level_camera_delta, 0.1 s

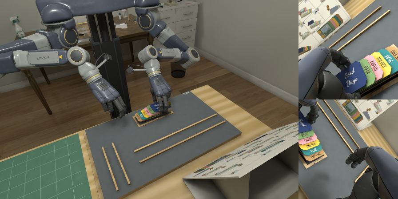R -171 455 529, 0 100 1, 78 1 -63, 73, tips 15 3 124, 24 91 125, 6 91 125, -10 40 66, -22 39 60. L 11 515 606, 2 100 -9, -42 9 90, 52, tips 15 -14 124, 23 -81 125, 6 -81 126, -10 -43 56, -22 -42 51. Base. Camera 571, -4 61 79, 100 6 0

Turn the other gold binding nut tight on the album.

R500500500500500500499t500501500i500500500m500500500r500500500l501501500 L499505501499497498485t501480497i499511499m499512498r500500500l500500500 B500500500
